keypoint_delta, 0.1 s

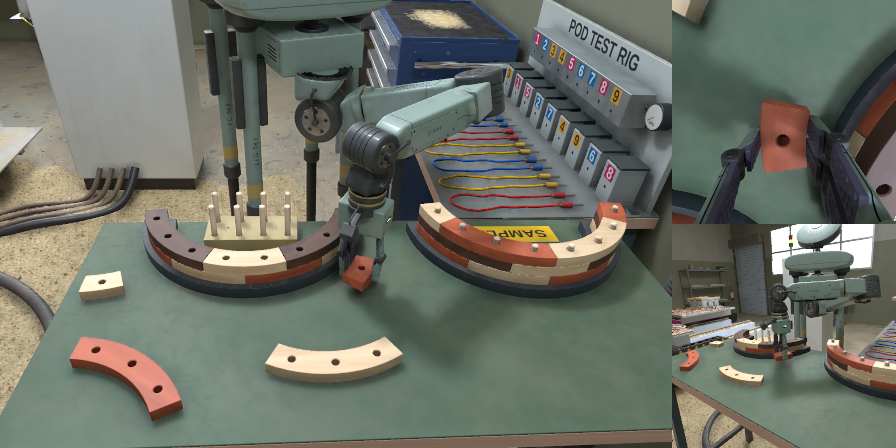R 69 608 728, 0 100 0, -90 0 43, 45. Base. Camera 636, 2 58 82, 100 -4 0

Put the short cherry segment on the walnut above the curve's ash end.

R492445529494500506508500495 B500500500
